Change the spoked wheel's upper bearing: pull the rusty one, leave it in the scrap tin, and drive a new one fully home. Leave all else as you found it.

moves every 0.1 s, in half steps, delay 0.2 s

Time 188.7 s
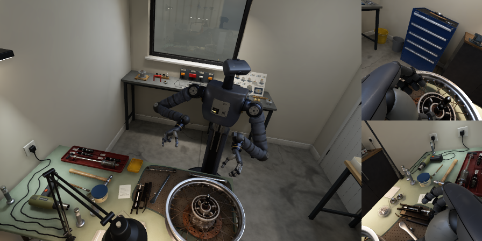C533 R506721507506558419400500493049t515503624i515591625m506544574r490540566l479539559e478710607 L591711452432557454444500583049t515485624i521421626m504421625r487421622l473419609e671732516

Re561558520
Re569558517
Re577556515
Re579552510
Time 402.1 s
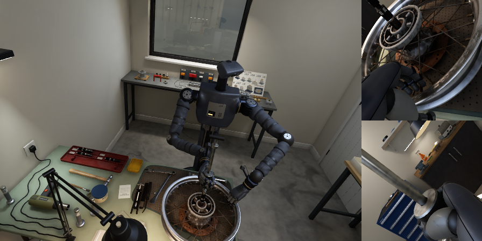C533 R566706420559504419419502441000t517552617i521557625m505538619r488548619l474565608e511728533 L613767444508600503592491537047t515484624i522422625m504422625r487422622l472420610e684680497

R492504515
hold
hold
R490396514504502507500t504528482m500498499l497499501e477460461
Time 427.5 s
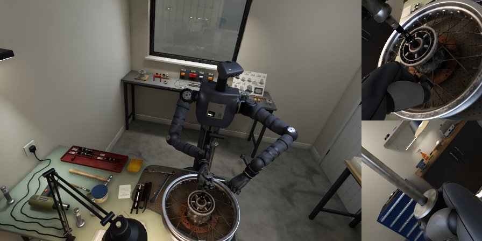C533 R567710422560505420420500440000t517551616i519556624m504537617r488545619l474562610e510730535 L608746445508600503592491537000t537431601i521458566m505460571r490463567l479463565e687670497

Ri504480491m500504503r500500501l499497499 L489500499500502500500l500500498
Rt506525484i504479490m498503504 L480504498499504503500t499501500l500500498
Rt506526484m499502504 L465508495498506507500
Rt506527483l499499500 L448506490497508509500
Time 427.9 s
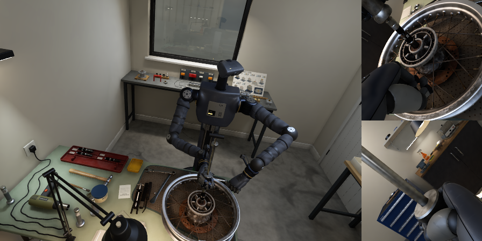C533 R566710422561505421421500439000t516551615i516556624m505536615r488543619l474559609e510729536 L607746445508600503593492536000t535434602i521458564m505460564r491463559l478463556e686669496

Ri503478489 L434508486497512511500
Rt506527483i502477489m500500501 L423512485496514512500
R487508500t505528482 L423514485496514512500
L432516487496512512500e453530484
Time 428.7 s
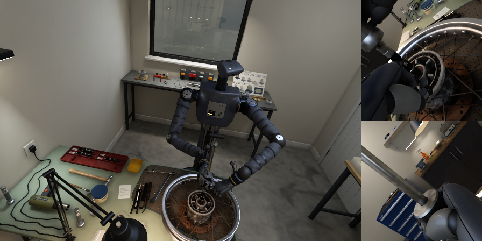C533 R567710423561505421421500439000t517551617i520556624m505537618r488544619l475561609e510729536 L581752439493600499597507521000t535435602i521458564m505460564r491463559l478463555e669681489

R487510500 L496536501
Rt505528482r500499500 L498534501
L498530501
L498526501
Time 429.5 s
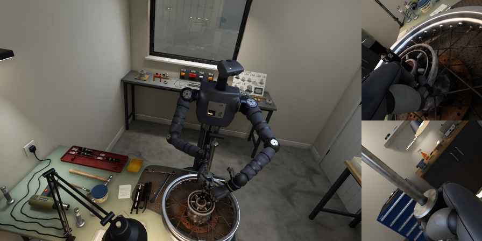C533 R567710423561505421421500439000t516552617i520556624m505537618r488544620l475561609e510729536 L579764439490600498598510520000t535431598i521458564m505460564r491463559l478463555e664690490

L497526503
Lt498505507
hold
Lt498506508
R485512501 L499528504t497506509
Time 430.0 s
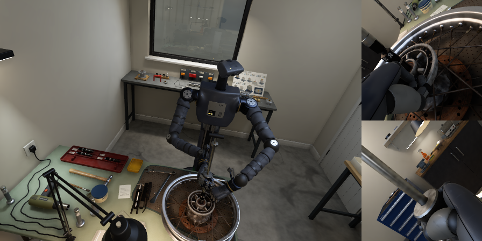C533 R567709423561505421421500439000t516552617i520556624m505537618r488544620l475561609e510729536 L579764439489599498597511520000t535432596i521458564m505460564r491463559l478463555e663691490

R482518508 L499534504t497507509
R477508514 L499540503t497508510
R476420510e466466473 L499542504t497508511
R479314507e463422426 L498540507t496510513
R483236506e478374389 Lt496511514
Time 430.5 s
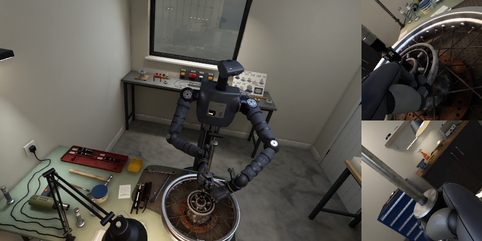C533 R566708423561505421421500439000t516552617i520556624m505537618r488545620l475561609e509729537 L579764438488599498597512520000t535431595i521458564m505460564r491463559l478463555e663692490

R487230504e498352387
R489432504e494454468 Lt496512514
R486662503e484582566 Lt496513515
R494488494511502501500e504478486 L496502499499500498500t496514516
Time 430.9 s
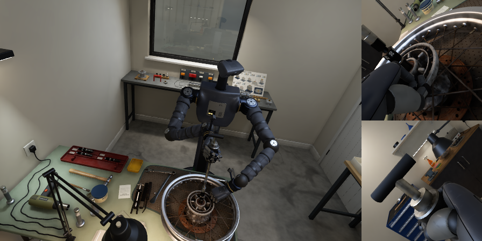C533 R565661424560507421420501440000t516551617i520556624m505537618r488545620l474561609e506707517 L579764438488599498597512520000t534431596i521458564m505460564r491463559l478463555e663692491

R495388491 Lt496515516
R499426504 Lt497515514
hold
L506514504499500496500t498513511
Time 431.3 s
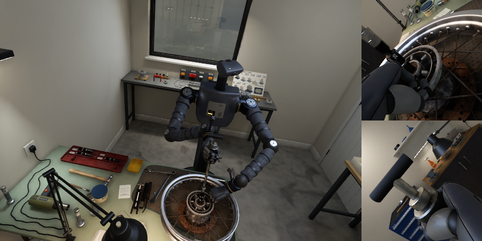C533 R565661423560504420420501440000t516551617i520556624m505537618r488545620l474561609e507708518 L577762437487599499597513520000t533436604i521458564m505460564r491463559l478463555e663692490

R497498499 Lt499513510
R498544501 L510522505t500513509
R496640506512500504500e483564552 L510532505
R492714509e482592584 L508536506t501513509
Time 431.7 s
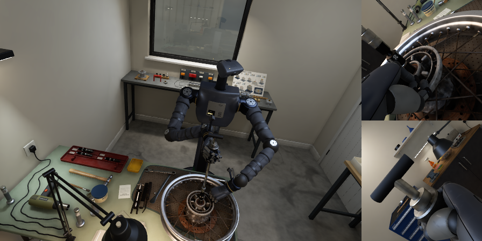C533 R565661423560503420420500440000t516552617i520556624m505537618r488545620l474561609e507708518 L577762437487599499597513520000t533436605i521458564m505460564r491463559l478463555e663691490

R487720513511500501500e492590591 Lt500512510
R485676518e497564575 L504530507t500512510
R487608517e495534544 L504530507t499513511
R487504511e487496500 L508528506
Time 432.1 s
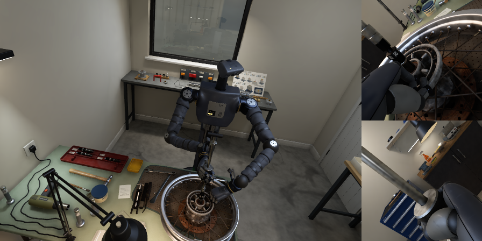C533 R565703424561505421421500439000t517551617i520556624m505537619r488545620l474562609e506725533 L578763437486599499597514521000t535434601i521458564m505460564r491463559l478463555e663692491

R488376502e477448444 L516528505
R492274494e481398397 L522528503t499515512
R499218490e500354372 L521526506
R502272493e511368399 L517526507t498517513
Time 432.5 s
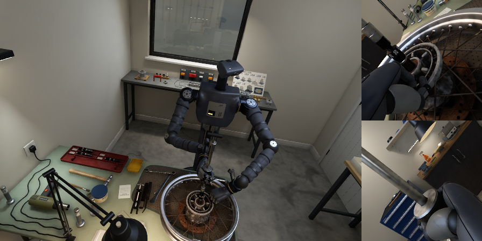C533 R564692423561504421421500439000t517551617i520556624m505537619r488545620l474562609e507726534 L579763436486599499597514520000t535432600i521458564m505460564r491463559l478463555e663693491

R498502501e494492496 Lt499517514
R493684511e480596580 L514526504t499518514
R492748513e485608600 Lt499518515
R490702516e494578584 L514524504t499519516
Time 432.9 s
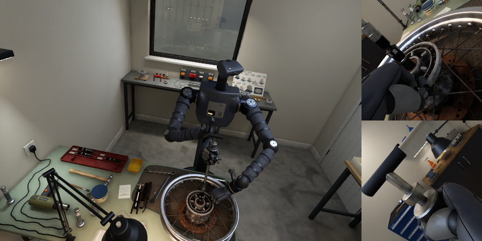C533 R564671424560505420420500440000t517551617i520556624m505537619r488545620l474562609e507710519 L579764437486599499597514520000t534432599i521458564m505460564r491463559l478463555e663693491

R489634518e495544556 Lt499520516
R487578519e494522534 L513524506
R487534517e490508514 Lt498521517
R485514513e487500504 Lt498522517
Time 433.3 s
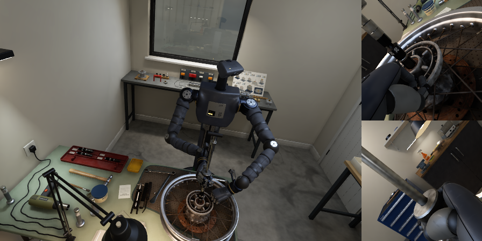C533 R565709424561505421421499439000t516551617i520556624m505537619r488545620l474562609e507728537 L579764436486599499597514520000t535432599i521458564m505460564r491463559l478463555e664693491

Re485494501 Lt498522518
L515524506t497523518
hold
Lt497524518
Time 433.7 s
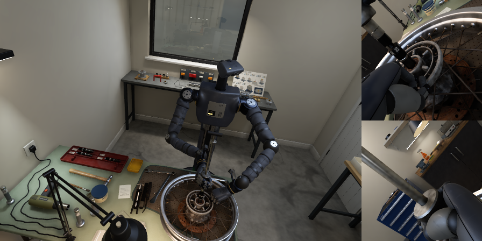C533 R565712425561505421421499439000t517551617i520556624m505537619r488545620l474562609e508730539 L579763436486599499597514521000t535432599i521458564m505460564r491463559l478463555e664693491

R487506513 L515530506
R487490511 L516532505t497525518
R489404504e475460458 L525532504
R492304496e475416411 L532532502t497526519
R497234491e489372379 L533532504
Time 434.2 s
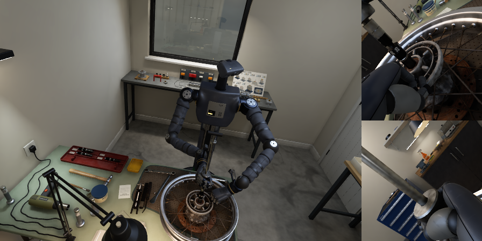C533 R565709424561505421421500439000t516551617i520556624m505537619r488545620l474562609e508730539 L579764436485599499597515520000t534432599i521458564m505460564r491463559l478463555e663693491

R503218491e512344376 L527532506
R505400496e501438453 L524532503
R499644504e483572558 L517534501
R497492491509502501500e503484491 L499500496500500500500
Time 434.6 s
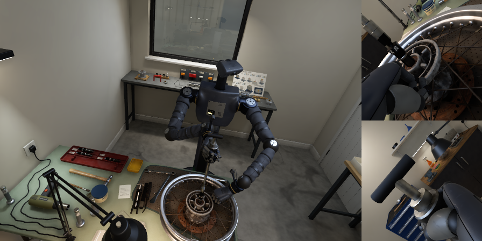C533 R564661422560507420420502440000t516551617i520556624m505537618r487546620l474563609e507706517 L582763436486599499597514520000t534435600i521458564m505460564r491463559l478463555e664693492

Re515436451 Lt501499500
L495484497t503486491m500499500
hold
Lt500487491
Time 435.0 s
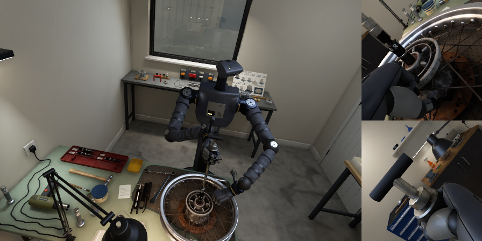C533 R564661421559505420420501441000t516552617i520556624m505537619r488544620l474562609e508707517 L582765435485599500597514520000t534455616i521458564m505460564r491463559l478463555e665694492

R499496496 Lt500490492
R501504496
R503580508509500501500e493538530 L503514501t500496497
R502680518e487590574 L501528502t499497497
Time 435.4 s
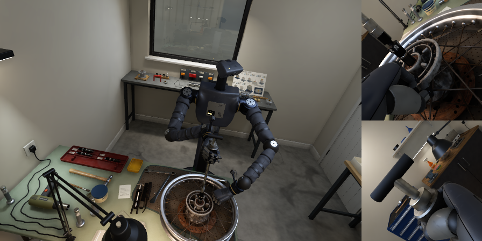C533 R564661422559505420419501441000t516552617i520556624m505537619r488545620l474562609e507707517 L582764435486599499597514520000t535438605i521458564m505460564r491463559l478463555e665694492

R499728515e491604594 L498526501t499497497
R497712516e502584588 Lm500500501
R496648518510500499500e504552562 L499518503
R496574520e499522530 L497514505
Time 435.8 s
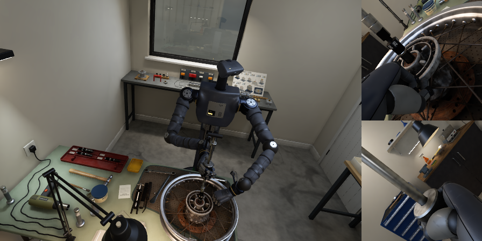C533 R564697423560505420420500440000t516552617i520556625m505537619r488545620l474562609e506722530 L582766435484599498597516520000t536437603i521458564m505460562r491463559l478463555e664696492

R498446513e490478476 L500500506t499499500m500499502
R501326508e487432424 L510494505
R504238501511504501500e497384383 L512494504t500500501
R508206493e515342367
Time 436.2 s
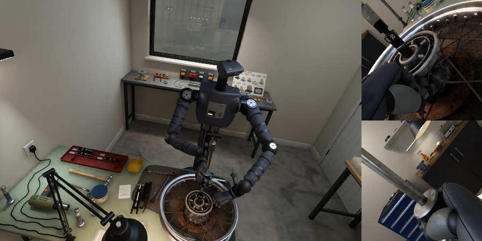C533 R564700423560504420420500440000t516552617i520556624m505537619r488545620l474563609e507728537 L583769434485599499597515520000t534435602i521458564m505460564r491463559l478463555e664697493

R509354497e511414431 L504498501m500500499
R506608504e492552540 L504500499
R498480501502500499500 L499500503t500499499 B500500500
L497500503
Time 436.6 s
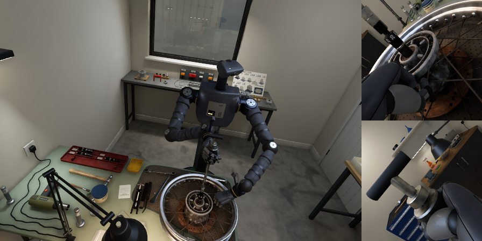C533 R564662422559505419419501441000t516552617i520556624m505537618r488545620l474563609e507708518 L585768434485599499597515520000t535435603i521458564m505459564r491463559l478463555e664696493

hold
hold
hold
L501488502
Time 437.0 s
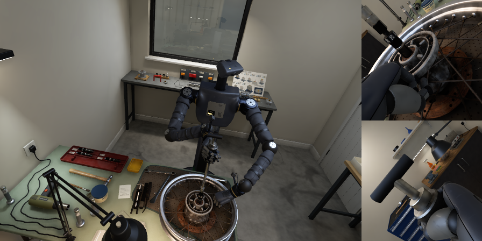C533 R563661423559504419419501441000t516552617i520556624m505537618r488545620l474562609e507708518 L584768435485599499597514520000t535435602i521458564m505459564r491463559l478463555e664696493

L501476502
L503458501
L503446503
L501438504
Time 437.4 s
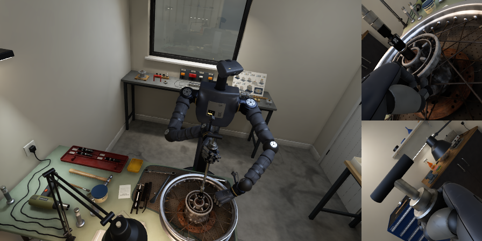C533 R563661423559504419419501441000t516552617i520556624m505537618r488545620l474562609e507708518 L584765435485599499597514520000t535435602i521458564m505459564r491463559l478463555e665695492

L501440504
L501454502e511470494
L503472501
L503486501
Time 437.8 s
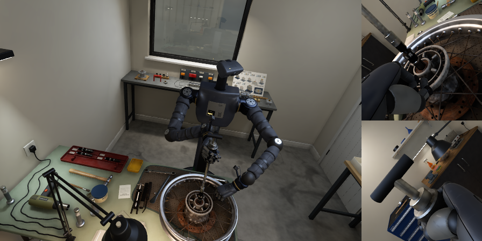C533 R563661423559504419419501441000t516552617i520556624m505537618r488545620l474562609e507708518 L584752435485599499597515520000t535435602i521458564m505459564r491463559l478463555e669688491

hold
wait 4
L501498504
hold
hold
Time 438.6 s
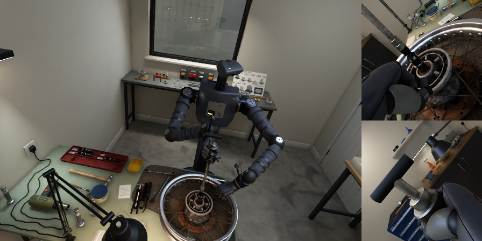C533 R563661423559504419419501441000t516552617i520556624m505537618r488545620l474562609e507708518 L584750435485599499597514520000t535435602i521458564m505459564r491463559l478463555e670686491

hold
Lt499501501i500502503m500501501
Lt499514512i499505525m500502512
Lt494539523i500488552m500490541r500499501l500499501
Lt484565520i504450558m500459557r500498505
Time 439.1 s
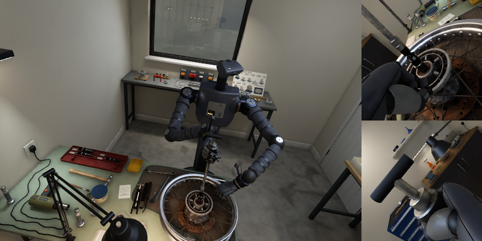C533 R563661423559504419419501441000t516552617i520556624m505537618r488545620l474562609e507708518 L584750435485599499597514520000t535436603i521460566m505460564r491463559l478463555e670686491

Lt482561509i504438538m501435547r500499504l501499504
Lt486541499i503447509m501443522r500499504l501499504
Lt493519496m500469503r499499503
Rt505527481i499477488 Lt497507498i500489497m500489499r500499501
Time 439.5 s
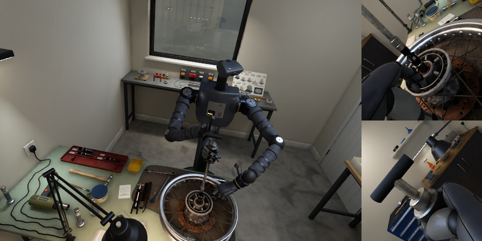C533 R563661423559504419419501441000t516552617i520556624m505537618r488545620l474562609e507708518 L584750435485599499597514520073t520501626i524411628m506414626r491461563l479462557e670686491

Rr501498499 Lr500499501
Lr500499501
hold
Rt505527482r500498499 Lt500495501i500501500m500502500
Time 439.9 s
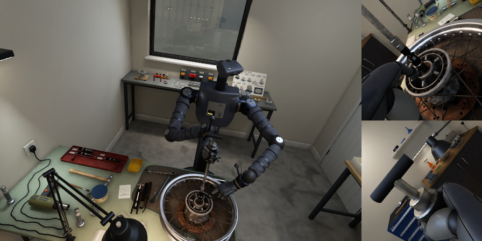C533 R563661422559504419419501441000t516552617i521556624m505537618r488545620l474562609e507708518 L584750435485599499597514520096t515512623i524397625m506394625r490460565l479461560e670686491

Rt505526482 Lt500485501i500508500m500510500
Rt505528482i499476488 Lt500484501i500509500m500512500
Lt500487500i500507499m500512500
Lt500487500i500508499m500512500
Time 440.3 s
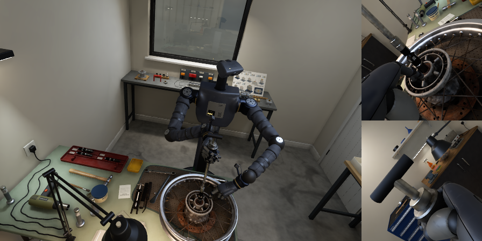C533 R563661423559504419419501441000t516552617i521556624m505537618r488544619l475562609e507708518 L584750435485599499597514520086t515503624i523404627m506400625r490460566l479461560e670686491

Lt500486500i500510500m500512500
Lt500486500i500511500m500512500
Lt500488500i500511500m500512500
Li500511500m500512500
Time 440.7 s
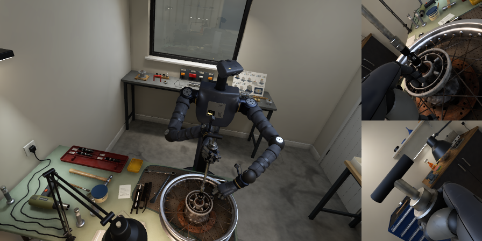C533 R563661423559503419419500441000t516552617i519556624m505537618r488544619l474562609e507708518 L584750435485599499597514520056t515486624i523415626m506415625r490460566l479461560e670686491

Lt500499500i500510500m500505500
Lt500498500i500506500m500505500
Lt500496499i500503499m500503499
Lt500501500i500501500m500501500
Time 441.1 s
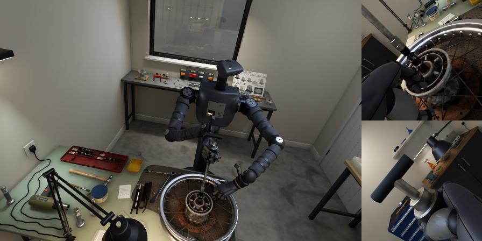C533 R563661423559503419419500441000t516552617i519556624m505537618r488544619l474562609e507708518 L584750435485599499597514520036t515478624i523428626m506427625r490460566l479461560e670686491

Lt500496499i500504499m500503499
Lt501486497i499509499m500507498r500500497l500499498
L497500503499498498500t500499500i500501500m501500500r500501500l500499500
L491502503501496496500t500504501i500497501m500499501r500500501
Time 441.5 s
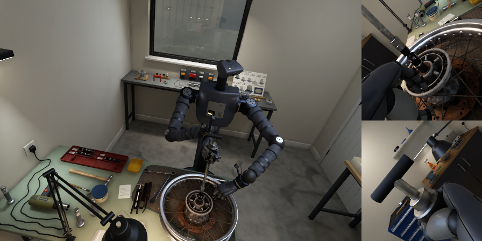C533 R563661423559503419419500441000t516552617i519556624m505537618r488544619l474562609e507708518 L584750435485599499597514520030t515475624i523431625m506430625r490460566l479461560e670686491

L480504504503494489500l500500501
R502492499 L471506508503492482500
L463508510503490478500
L463510508503488478500
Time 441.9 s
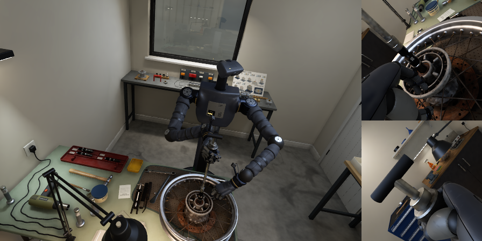C533 R563661423559503419419500441000t516552617i519556624m505537618r488544619l474562609e507708518 L581751435492600500597508524030t515476624i523431626m506430625r490460566l479460559e668684489

L472508505503490482500
L483504506501494489500
L493500504500496494500
L499498503
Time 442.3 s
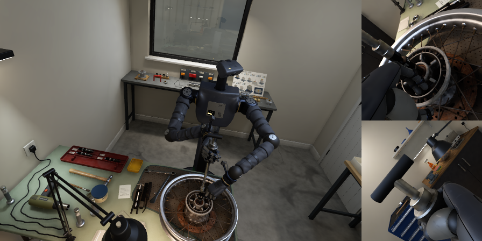C533 R563661423559503419419500441000t516552617i519556624m505537618r488544619l474562609e507708518 L575753437506600502595493531031t515476624i523430626m506430625r490460566l478461559e657679485

hold
hold
L496502499e494498500
L491506499e487500498
L492508501e489506499
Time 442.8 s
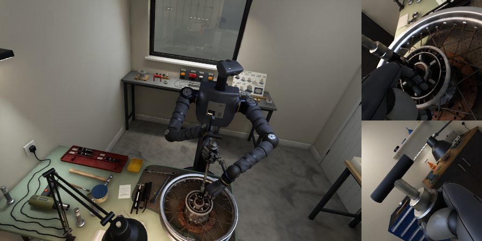C533 R563661423559503419419500441000t516552617i519556624m505537618r488544619l474562609e507708518 L574753437508600502594491532031t515476624i523430626m506430625r490460566l478461559e655678485

L496508501e494506500
L499512503m501498500
L499518503m501497500
L497520503
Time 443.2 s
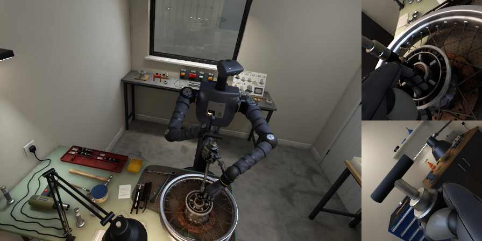C533 R563661423559503419419500441000t516552617i519556624m505537618r488544619l474562609e507708518 L573755436508600503594492532030t515476624i523430626m506432625r490460566l478461559e653678485

L497520503m501497501
L497516505m501496501
L497516505t500496500i500505500m501500502
Lt500495500i500506500m500497502
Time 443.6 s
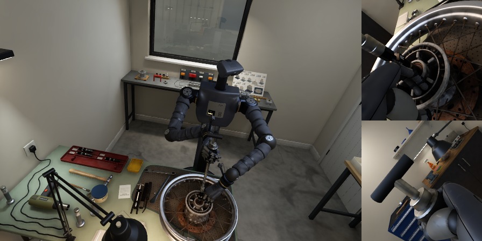C533 R564661423559503419419500441000t516552617i519556624m505537618r488544619l474562609e507708518 L573758436507600502594493533029t515476624i523430626m506434624r490460566l478461559e653681485

Li500506500
Lt499500500i500506500m500495501
Lt500501500i500506500
Lt501490498i500505498m500501500r500500499
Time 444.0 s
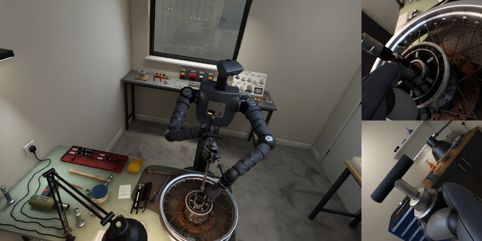C533 R563661423559503419419500441000t516552617i519556624m505537618r488544619l474562609e507708518 L573759436507600502594493533022t515474624i523436626m506437624r490460566l478461559e652681485

Lt503470490i498513495m500509497r500500497l501500498
Lt506456479i497522490m499517492
Lt507453474i496524489m499520490r500500497l501500497
Lt507452473i495526488m499521489r500500497
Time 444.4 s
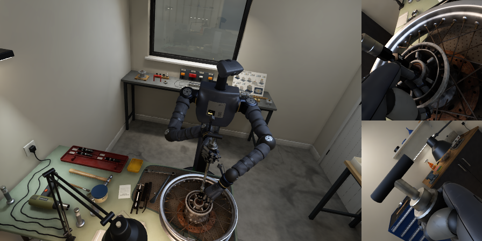C533 R563661423559503419419500441000t516552617i519556624m505537618r488544619l474562609e507708518 L572759436507600502594493533019t515472624i524438625m506438624r490460565l479461559e652681485

Lr500500497l500500498
Li492525489r500500497l500500498
Lr500500497l500500498
hold
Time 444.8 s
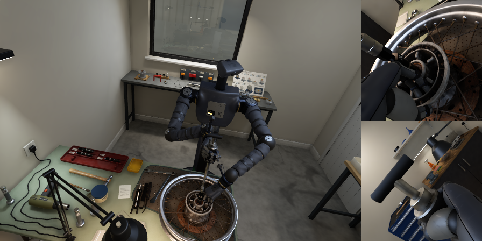C533 R563661423559503419419500441000t516552617i519556624m505537618r488544619l474562609e507708518 L572759436507600502594493533017t515472624i526439625m506439623r490460562l479460556e652681485

Li496525488r500499497l500499498
R501508497 L503512503
R499594504e491548537 L511522503502498499500
R495692510e486592578 L518534503502494499500m500521489r499499499l500499498
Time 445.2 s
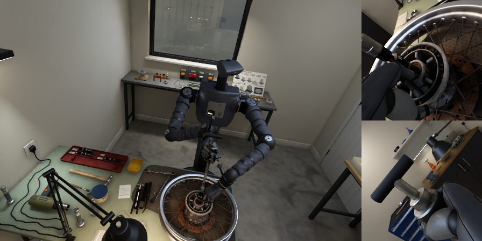C533 R563661423559503419419500441000t516552617i519556624m505537618r488544619l474562609e507708518 L572759436507600502594493532017t514471624i523439625m505439624r490460559l479460554e652681485

R494728508508500499500e495598592 L517536501503494497500
R497700509e506576580
R496636512e507546553 Lm499521490r500499499
Re499518522
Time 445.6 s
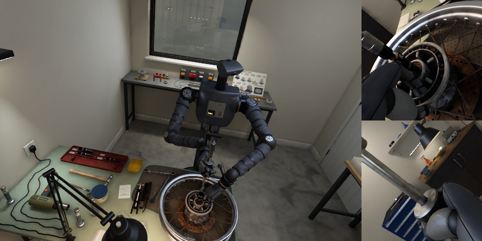C533 R563693424560504420420499440000t516552617i519556625m505537618r488545619l474562609e506723532 L572760436505600502594495534017t513471624i520439625m506438623r490459557l478459551e653682485

R493428511e485476473
R494316506510504499500e478430427
R494230506e486382389
R496222506e503356383 L515534508502500493500
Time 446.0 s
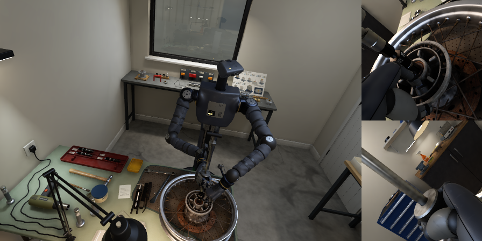C533 R563704423560503420420500440000t516552617i519556625m505537618r488545620l474563609e507728536 L573760436505600502594495535016t516470624i521440625m510438623r490458556l478459551e653682485

R499422504e499456465 L515534508
R497670505e489584569
R496744506e493608599
R496710508e505584585
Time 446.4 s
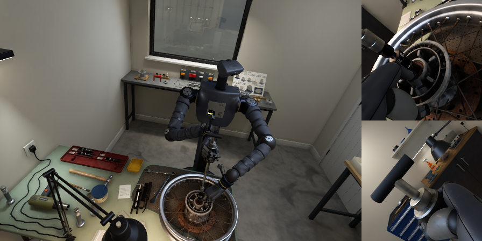C533 R563663424559503419419500441000t516552617i519556625m505537618r488545620l474563609e506710520 L573760436505600501593495535016t515470624i521440625m510438623r490458556l478459551e653682485

R497638511e506550557
R498578513e502526533
R496464512e488486489
R494346508e478444440
